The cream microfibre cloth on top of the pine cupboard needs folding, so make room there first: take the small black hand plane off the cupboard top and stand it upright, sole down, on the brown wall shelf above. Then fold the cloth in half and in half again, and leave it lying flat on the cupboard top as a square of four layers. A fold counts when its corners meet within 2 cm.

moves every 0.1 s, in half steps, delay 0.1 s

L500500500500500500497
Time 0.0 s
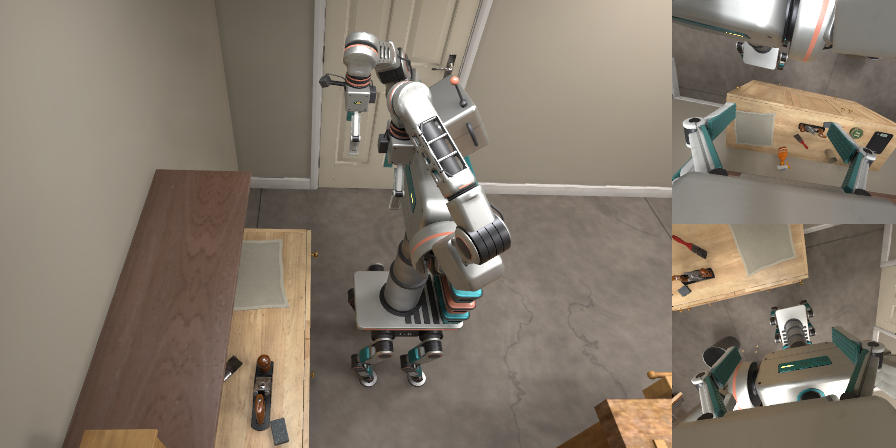C550 R524708512500600500498500600144e556688576 L548708462500600500502500400144e591688406

L512512470507492495500
L532534424518480485495e534548421
L551556382529476480500e566580383
L563572364538478477497e591602374
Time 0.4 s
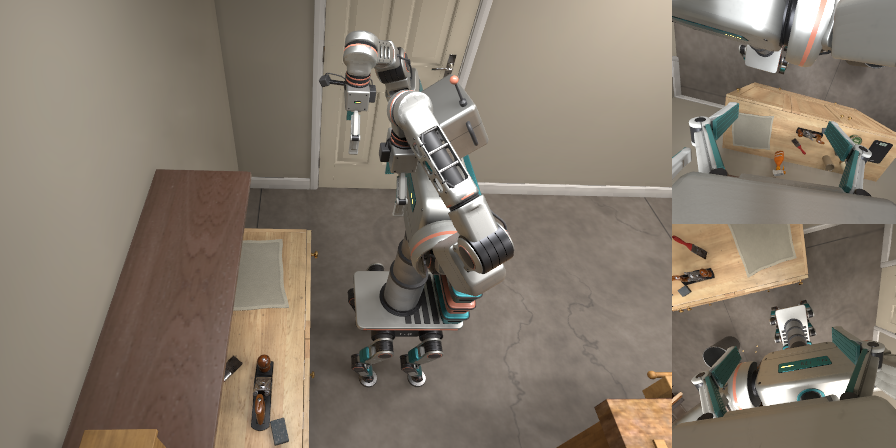C550 R524708513500600500498500600144e556687576 L551711456504600506509505401138e593691401

L567586368540490481500e598622378
L564598382543502485500e594636390
L554604402542516491496e578644403
L538608418539526499500e547650414
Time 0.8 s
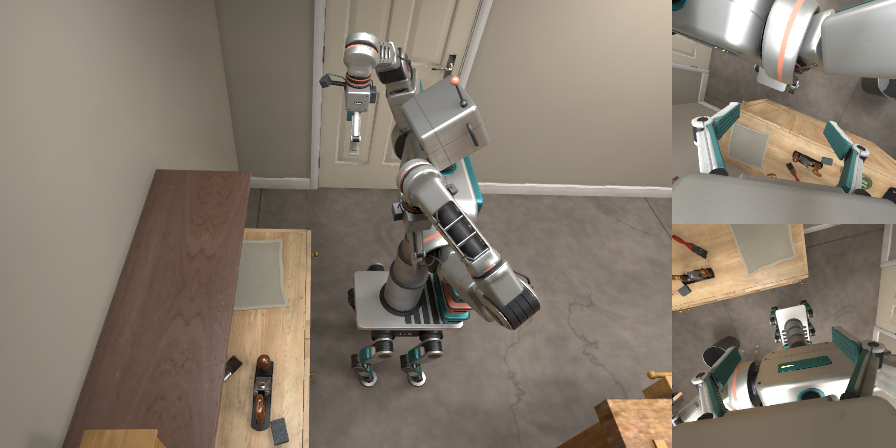C550 R524708512500600500498500600144e556688576 L561723436513595527517525405135e608711380

L526606432536532506497
L513596450529534509500
L502582467519532511500
L493570480515530510500e474594472
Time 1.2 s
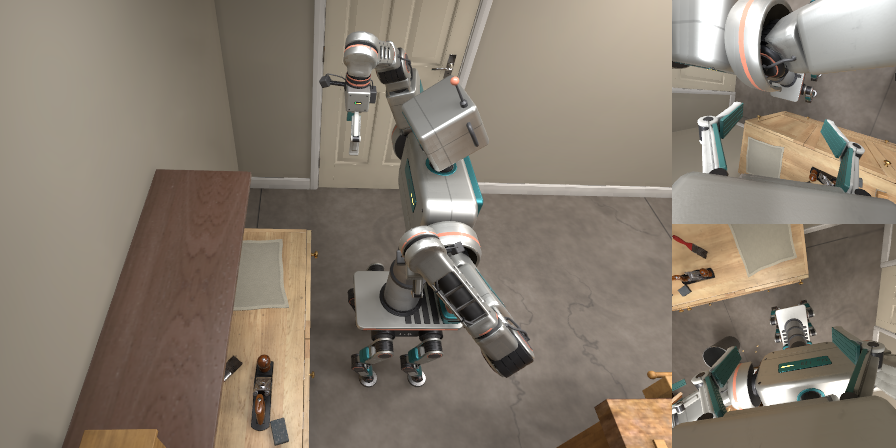C550 R524708512500600500498500600144e556688576 L566741423517587546502547412128e612739365

L490562485512530511500e496560486
L492560486512528511500e529532497
L484572487512534516496e551502507
L466598491516548525500e548498508
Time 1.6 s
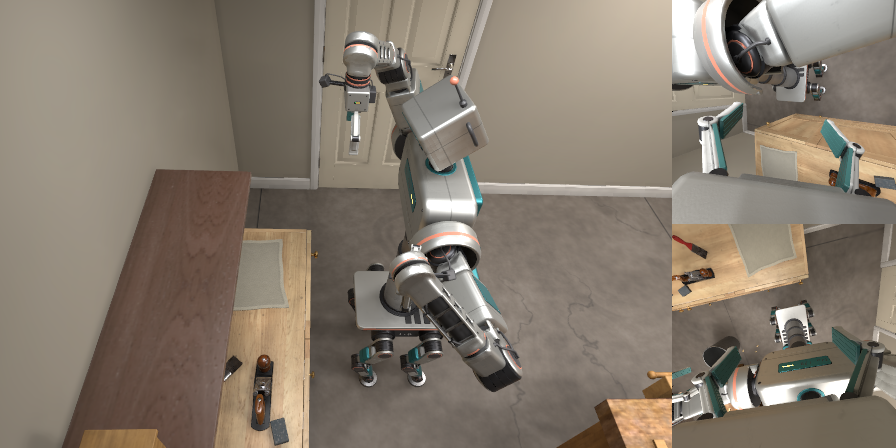C550 R524708512500600500498500600144e556688576 L565752420520584551483554418128e610753361

L439620499518562533495e509508500
L413628509515570540500
L396626519509570542497
L384616525500568541500
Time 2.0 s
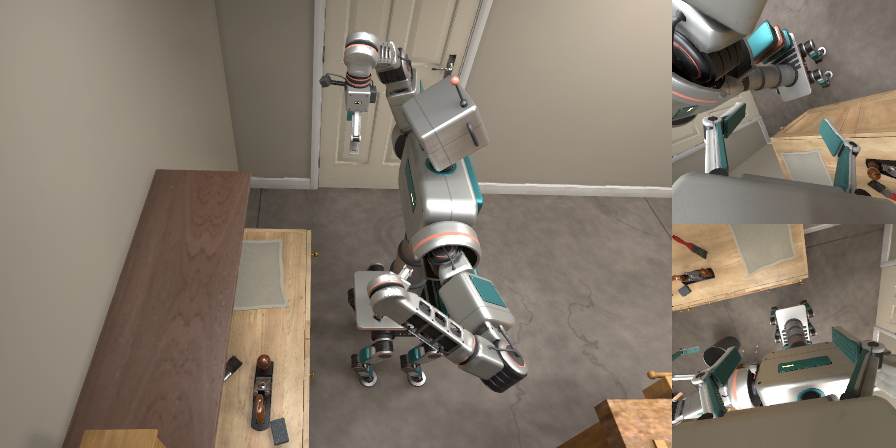C550 R524708512500600500498500600144e556688576 L557770420523582552450556434121e613754361

L376608530495564538497
L369600531489558537500e332594506
L364594528485552533500e334584524
L362590523478546531500
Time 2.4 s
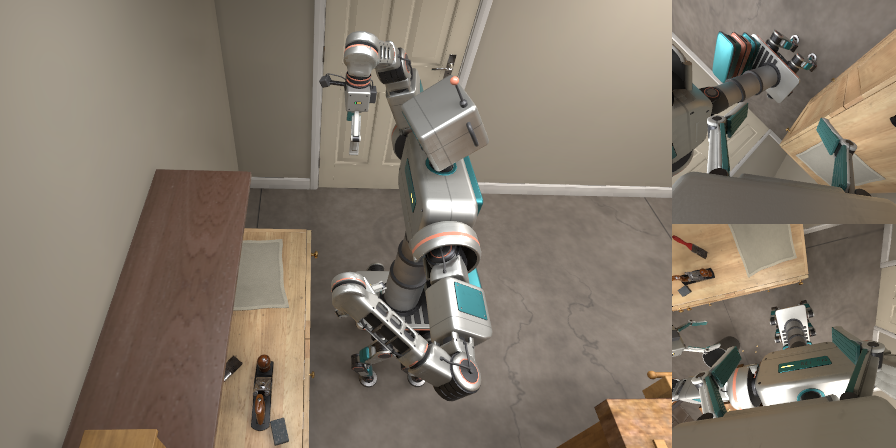C550 R524708512500600500498500600144e556688576 L534791424523588541416539463115e589767360

L362588516471542528496
L361586504466536525500
L363586489461532522500
L365584472456526517500e406474542
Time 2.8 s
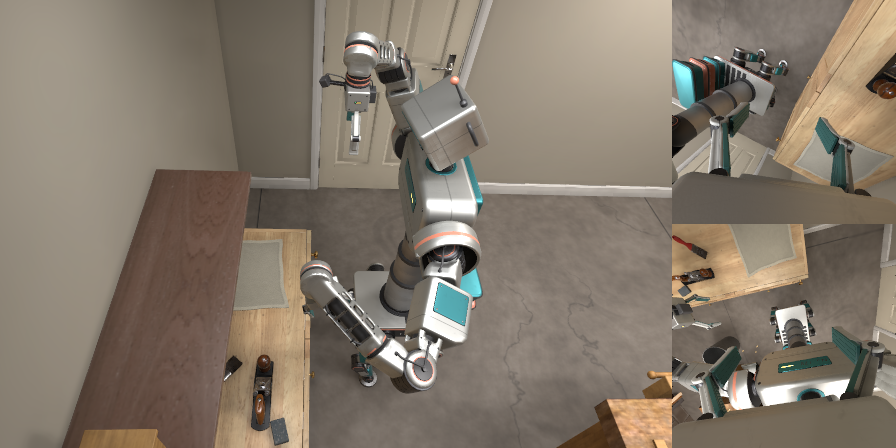C550 R524708512500600500498500600144e555688576 L511806427518596521404522482111e565776366

L369582456452522517496e419458540
L375576436447518514500e427450538
L381570417444516515500e437448541
L386560399440512513500e440444543
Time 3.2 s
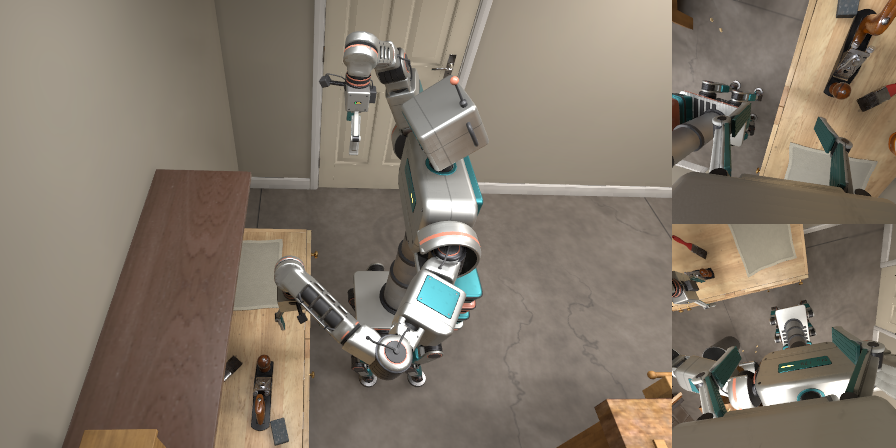C550 R524708512500600500498500600144e555688576 L490821419512599493401511491107e550771373

L393548382438510514497e447438542
L398530369436510513500e452442542
L417514377441508511500e461450538
L446502416461504508500e474466527
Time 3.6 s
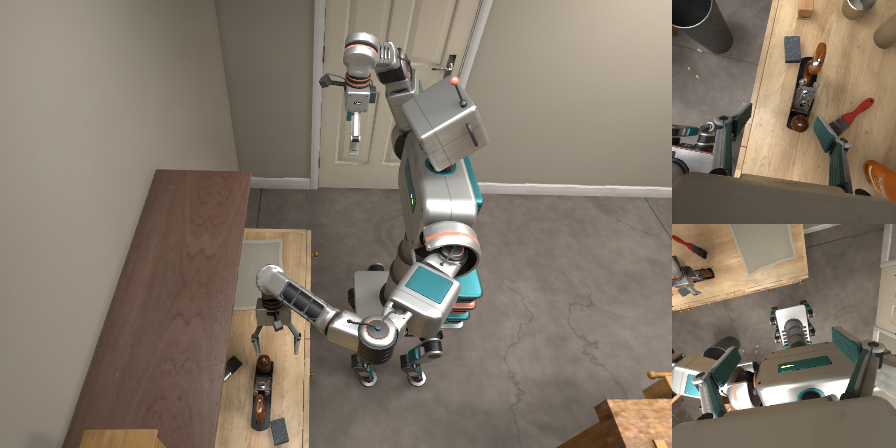C550 R524708512500600500498500600144e556688576 L473829400505591459400504496104e540762380

L473498458
L490496485493500505500
hold
hold
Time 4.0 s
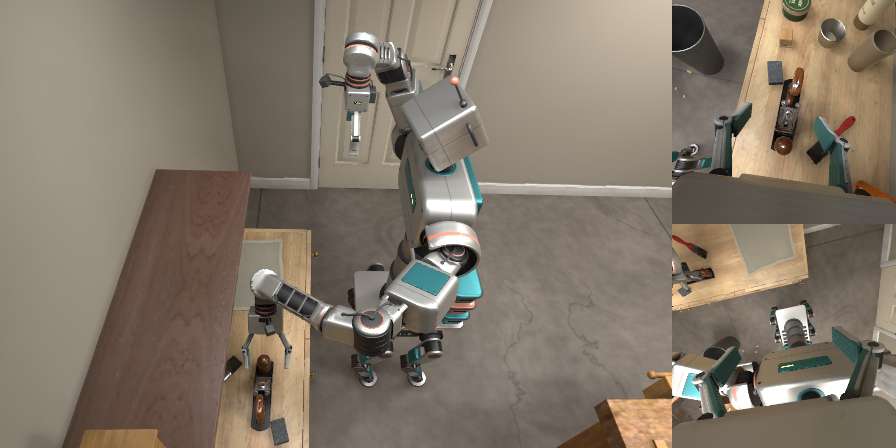C550 R524708512500600500498500600144e556688576 L468829392502585448400501497104e537757383

L487534495e488506509
L475570487500498500495e480522516
L468596483e476542519
L469602481500498500487
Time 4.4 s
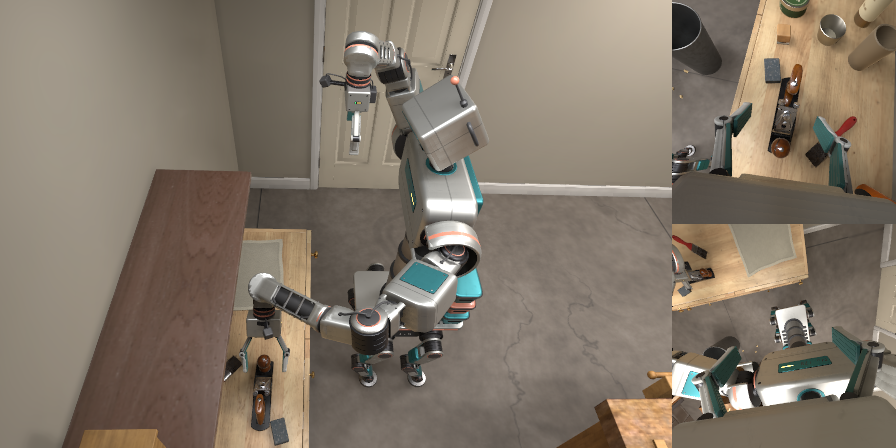C550 R524708512500600500498500600144e555688576 L465836391502585447400500497103e536758385

L476598485
L486592488499500502497
L494588490
L498582492499502502496
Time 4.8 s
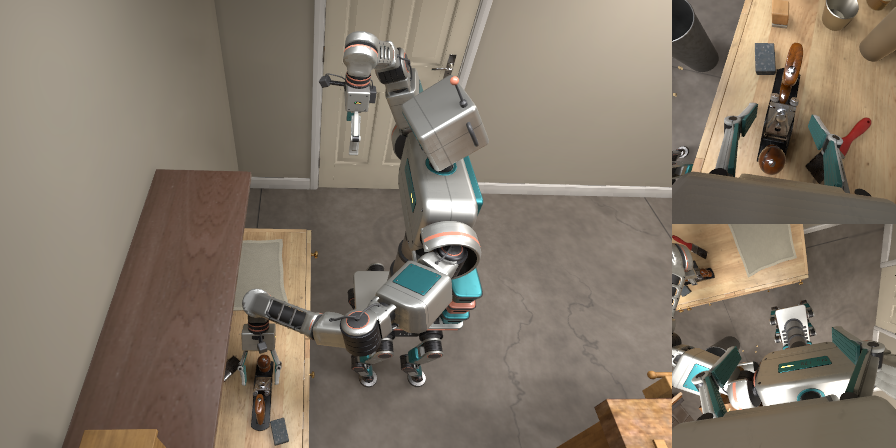C550 R524708512500600500498500600144e555688576 L461852388503585447400501496088e532768388

L499564493
L499540497
L500518500
L499508502502500501500
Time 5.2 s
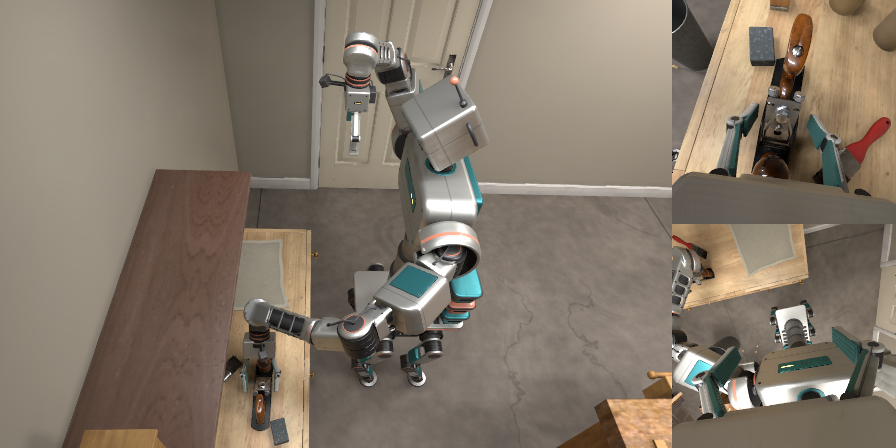C550 R524708512500600500498500600144e555688576 L461862387502584446400500496084e531774389

L500502500
L500500500502500501486
L501500498500500500500
L500498500
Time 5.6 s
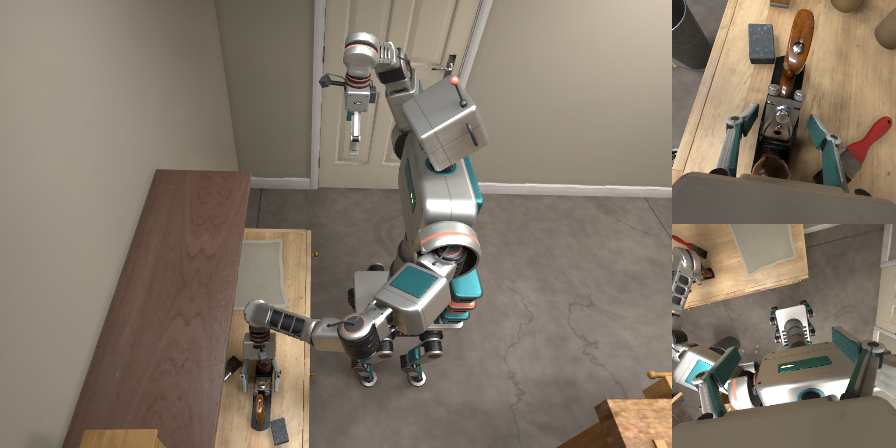C550 R524708512500600500498500600144e555688576 L461863387502585447400500496084e531775389

hold
hold
hold
L500500500500500500460
L500500500500500500460
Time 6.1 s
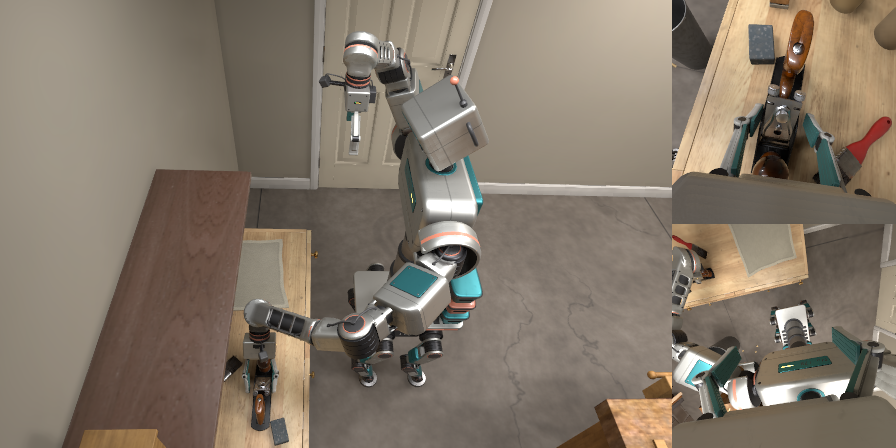C550 R524708512500600500498500600144e555688576 L461863387502585447400500496070e531775389

L496498500499502502460
L497498501499500502490
L498498499499500502490
L498498499499500502490
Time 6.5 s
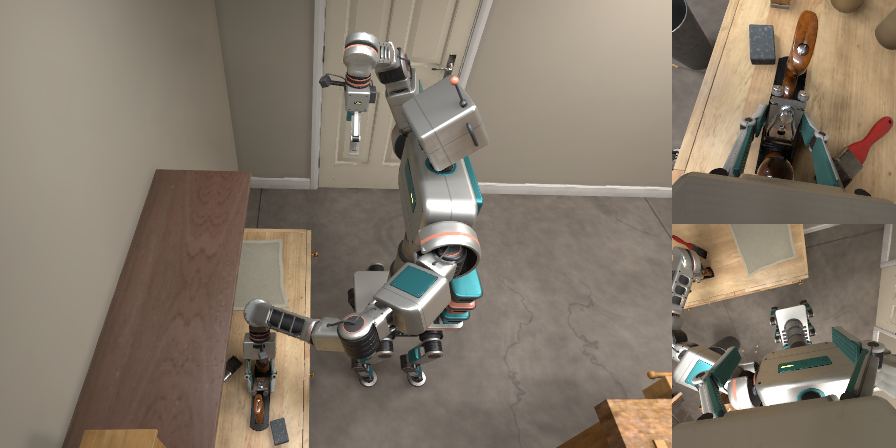C550 R524708512500600500498500600144e555688576 L462863387502585447400500496056e531775389

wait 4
L497468501
L501438503500502500500
L511406513500510500500
L528390529500518500500
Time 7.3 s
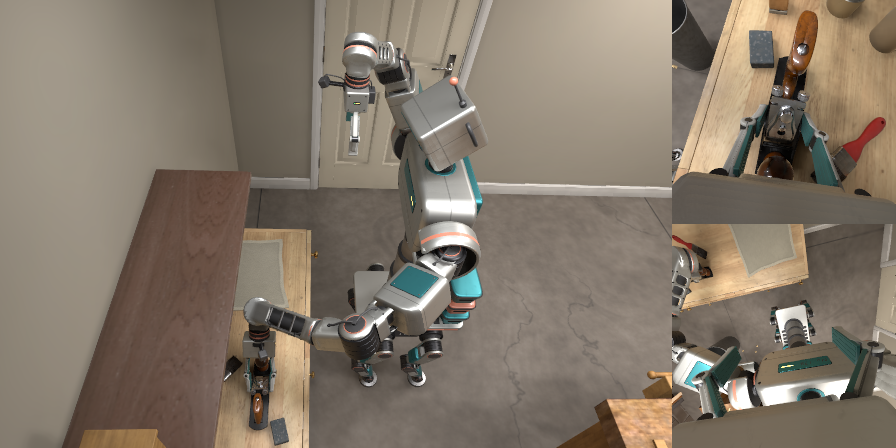C550 R523708512500600500498500600144e555688576 L461858387502585447400500497056e531773388

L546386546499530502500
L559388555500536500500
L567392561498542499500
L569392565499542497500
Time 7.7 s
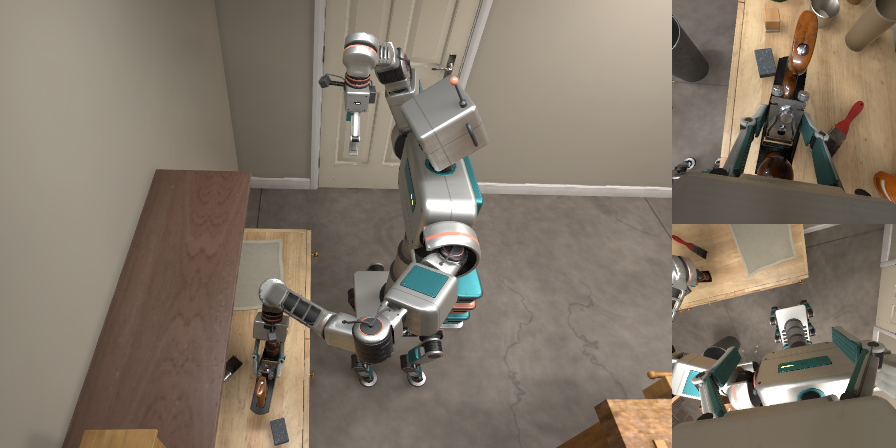C550 R524708512500600500498500600144e555688576 L469840394491585448401499515056e539762381

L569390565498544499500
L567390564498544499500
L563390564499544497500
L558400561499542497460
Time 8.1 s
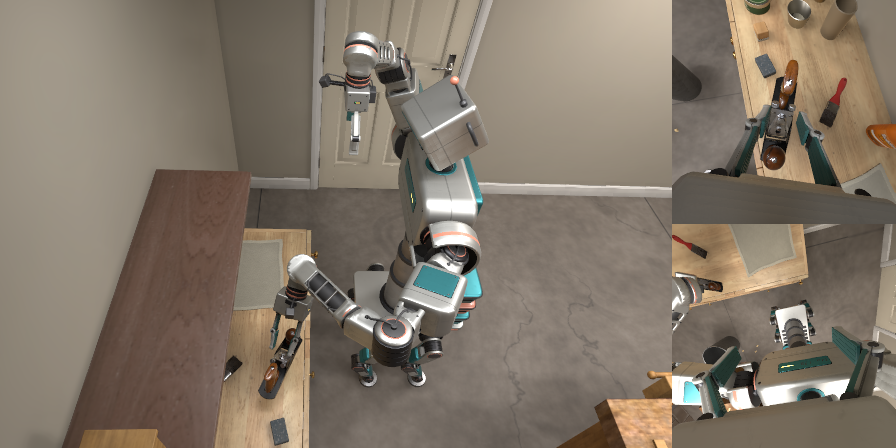C550 R524708512500600500498500600144e555688576 L480821405478584451408499540047e549753375

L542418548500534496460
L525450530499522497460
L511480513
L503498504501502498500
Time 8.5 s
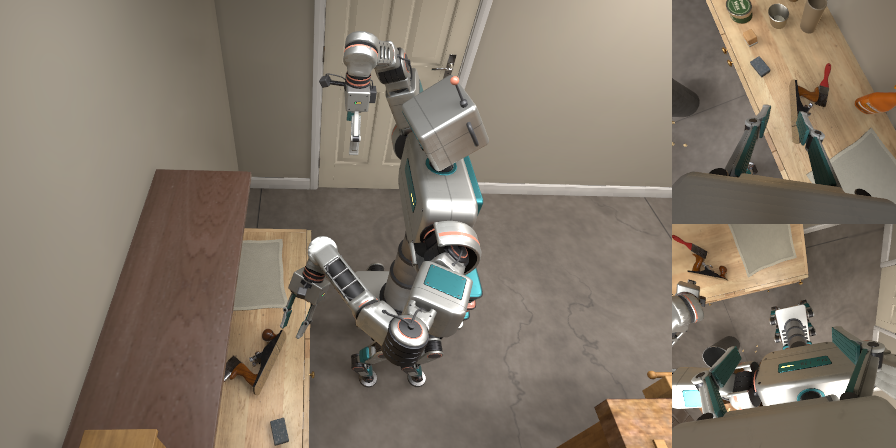C550 R524708512500600500498500600144e555688576 L486808412470584456417500556047e555747373

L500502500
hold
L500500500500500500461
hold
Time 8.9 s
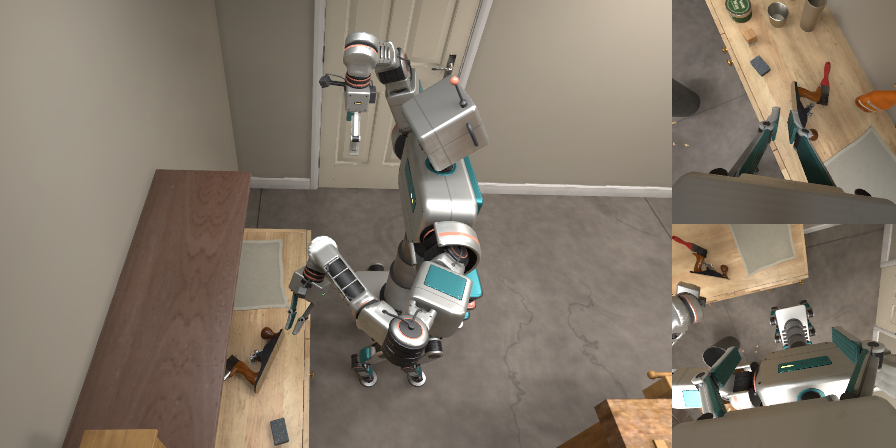C550 R524708512500600500498500600144e555688576 L486808412470585456417500556016e555747373

L500502500500500500531
L494520511503514490500
L486544522507532479500
L477566533511550467500
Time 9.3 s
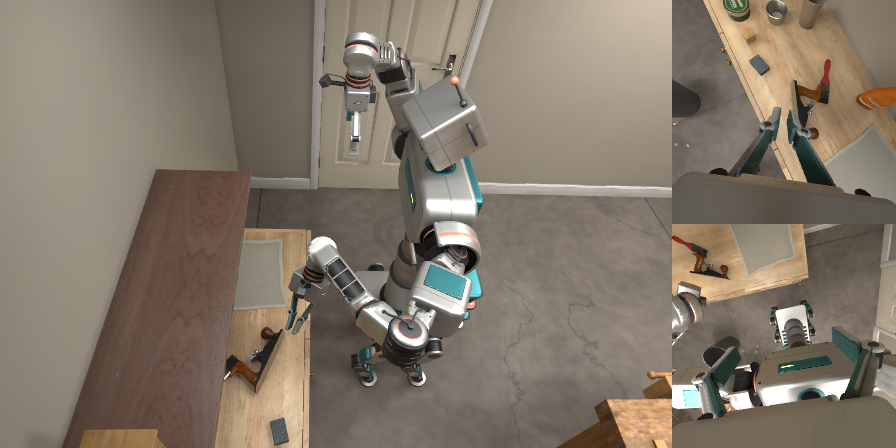C550 R524708512500600500498500600144e555688576 L486810413471586458419502559026e555747373

L474578536514558462500
L474582538515560460500
L474580538514560462500
L472576539514560462500
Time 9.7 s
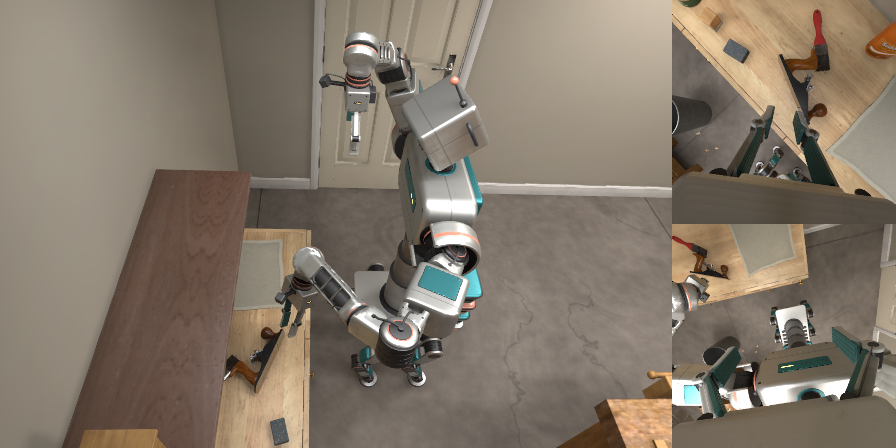C550 R524708512500600500498500600144e555688576 L482821418478593471440511580034e551751374

L467574539514560462516
L461568538514560462500
L455562537514560462530
L449554536514560462500
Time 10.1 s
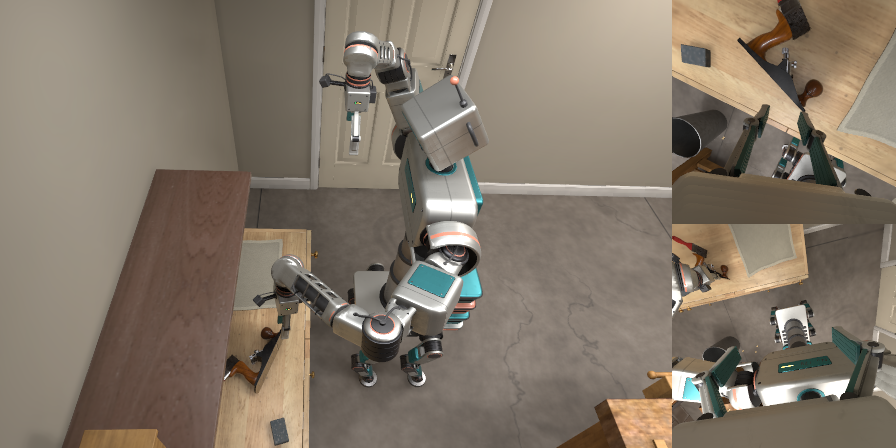C550 R524708512500600500498500600144e555688576 L476835426495599485479514597056e543755379

L442548535515560460507
L436544533515560460500
L430538532514558462500
L443528526511546472500
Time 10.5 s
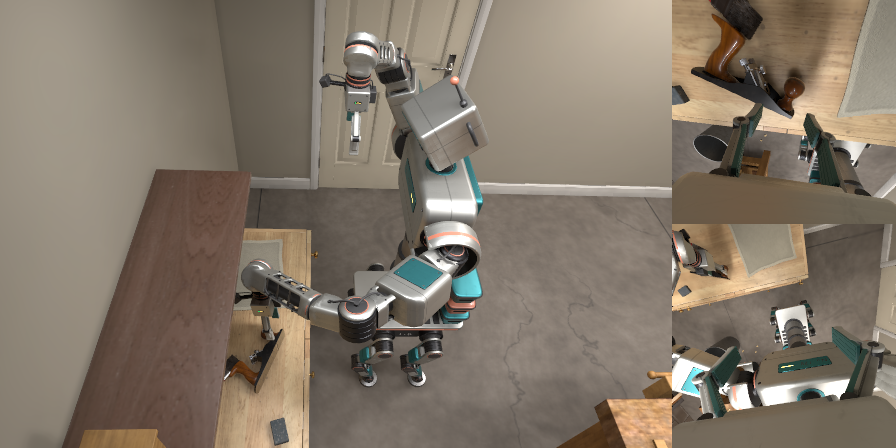C550 R524708512500600500498500600144e555688576 L466843431515598491516506599072e529758392

hold
hold
hold
hold
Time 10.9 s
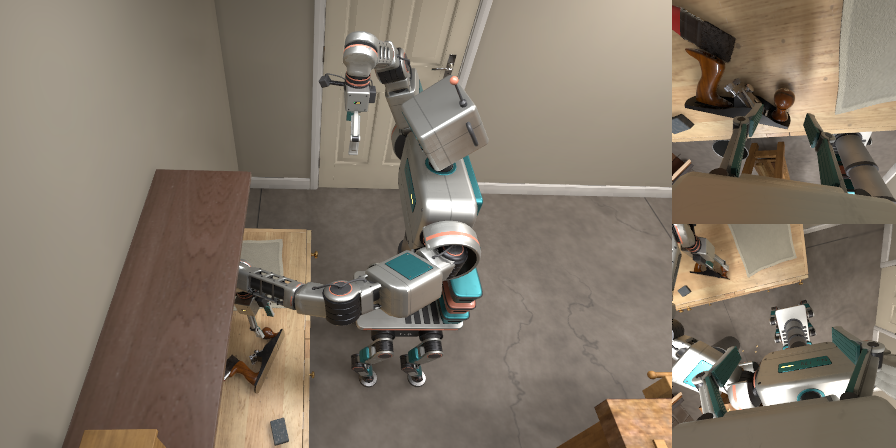C550 R524708512500600500498500600144e555688576 L461846434524597492532500595072e519761405

hold
L496532500500504500491
L496564500500506500500
L503588499
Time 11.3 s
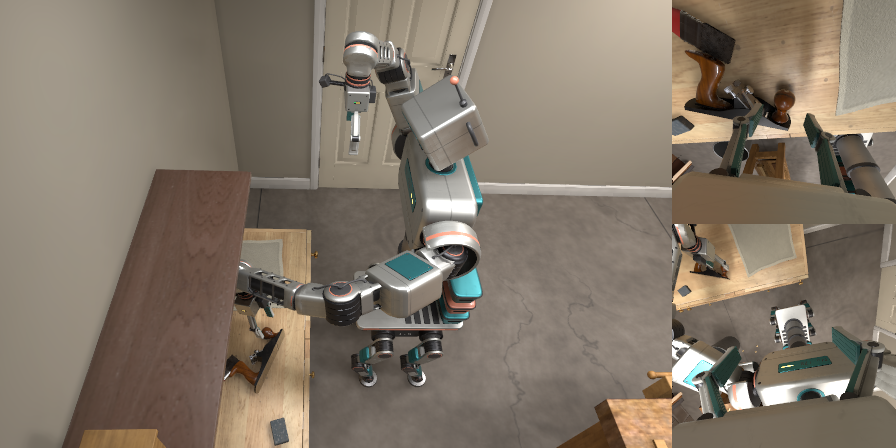C550 R524708512500600500498500600144e555688576 L460847434523597492532500595072e519761405

L508586498
L509564496
L507540495501500503489
hold
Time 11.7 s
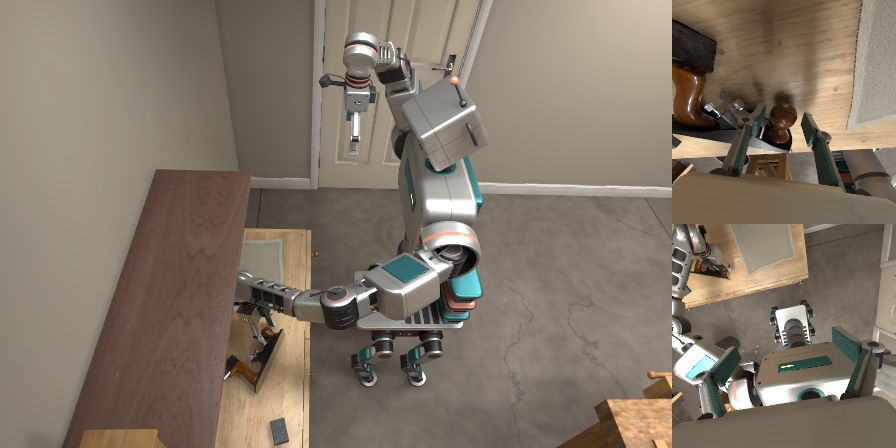C550 R524708512500600500498500600144e555688576 L461861434523597491534500594063e518769406

hold
L501502498
hold
hold
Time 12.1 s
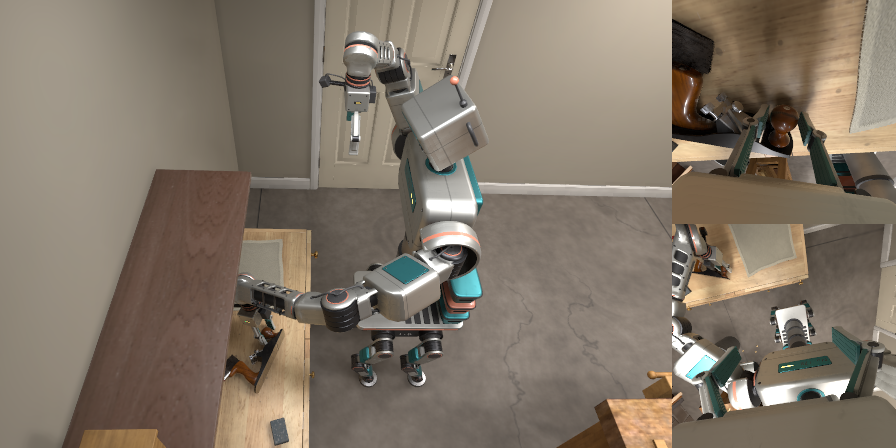C550 R524708512500600500498500600144e555688576 L462863433522597492534500594052e519770405

L500500500500500500484
hold
hold
hold
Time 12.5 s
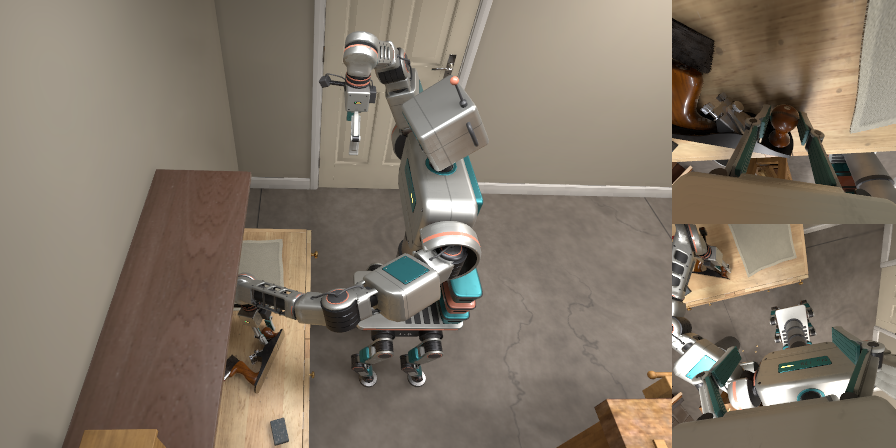C550 R524708512500600500498500600144e555688576 L462863433522597492534500594046e519770405

hold
hold
L500500500500500500492
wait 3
L504494497504500509500
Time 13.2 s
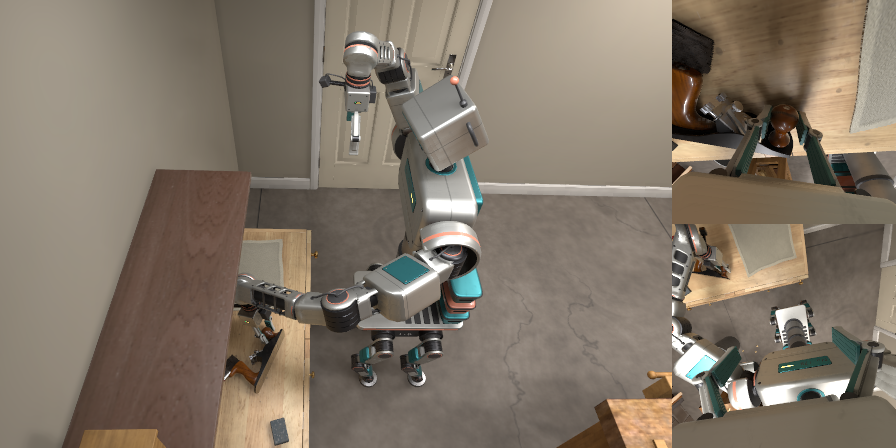C550 R524708512500600500498500600144e555688576 L462863433522597492534500594042e519770405

L506488497507500520500
L513482493512500532500
L518474492516500538506
L521470491517500539500
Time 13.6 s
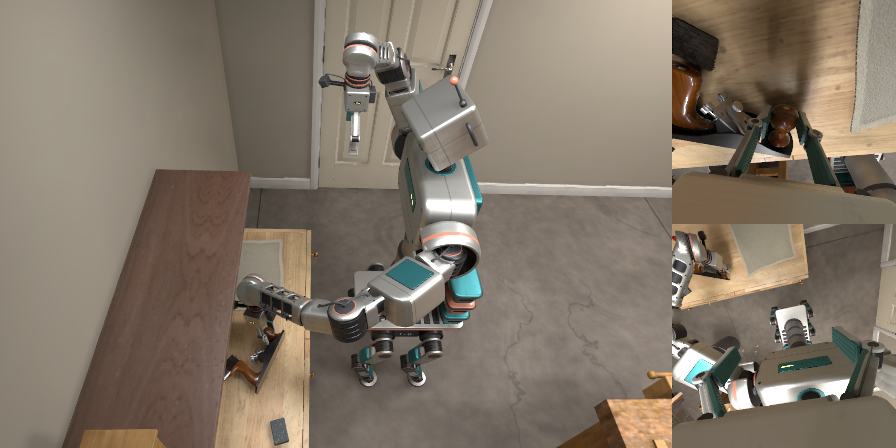C550 R524708512500600500498500600144e555688576 L463862433513599494535501594042e524769398

L523472492516498541500
L525474491516498541500
L528476490518498542500
L529478489518500542500
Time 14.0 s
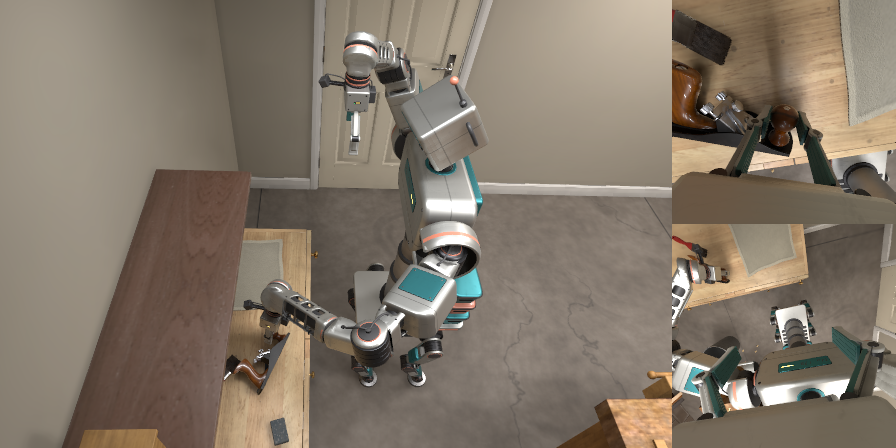C550 R524708512500600500498500600144e555688576 L466859431489599503535501594042e538769381

L532482488516498541500
L532486488516498541500
L534490487517498539500
L537494486515500535500
